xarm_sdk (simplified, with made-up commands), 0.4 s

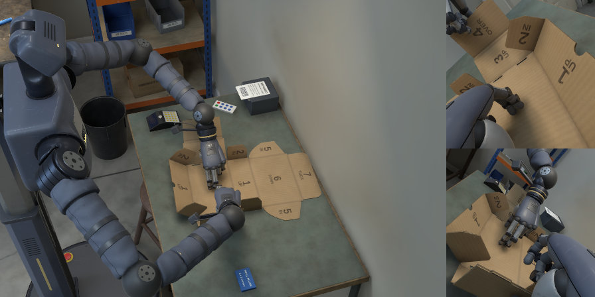R 483 -191 103, 5 26 -96, 15 95 27, 29, tips 16 16 107, 16 77 108, 6 43 74, -10 40 66, -21 39 60. L 493 18 16, 1 -1 -100, -1 100 -1, 78, tips 16 2 124, 24 -93 125, 7 -90 124, -10 -41 64, -22 -39 58. Base. Camera 221 -1229 1543, 17 66 -74, 97 -25 0
right.set_servo_cartesian([482.7, -191.4, 103.4, 164.6, 0.2, 170.7])
right.set_gripper_position(255)
right.move_thumb(16.2, 16.3, 106.8)
right.move_index(16.0, 76.9, 107.9)
right.move_middle(6.1, 43.3, 74.2)
right.move_ring(-10.0, 40.3, 66.0)
right.move_little(-21.0, 39.2, 59.5)
left.set_servo_cartesian([492.7, 17.9, 16.1, -179.5, 0.7, -179.5])
left.set_gripper_position(695)
left.move_thumb(15.7, 2.0, 123.9)
left.move_index(23.6, -92.7, 124.9)
left.move_middle(6.7, -90.3, 124.3)
left.move_ring(-9.6, -40.7, 64.5)
left.move_little(-21.6, -38.9, 58.3)
base.move(0.0, 0.0, 0.0)

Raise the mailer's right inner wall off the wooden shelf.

right.set_servo_cartesian([489.6, -114.2, 132.4, 164.0, 0.0, 170.7])
right.set_gripper_position(247)
right.move_thumb(15.8, 16.7, 106.6)
right.move_index(15.6, 76.8, 107.9)
right.move_middle(6.1, 43.5, 74.5)
right.move_little(-20.6, 39.2, 59.6)
left.set_servo_cartesian([491.6, 20.6, 4.5, -179.9, 0.2, -179.7])
left.set_gripper_position(675)
left.move_thumb(15.1, -1.6, 125.0)
left.move_index(23.5, -92.3, 125.8)
left.move_middle(6.7, -92.3, 125.5)
left.move_ring(-9.6, -40.8, 63.8)
left.move_little(-21.3, -38.8, 58.3)
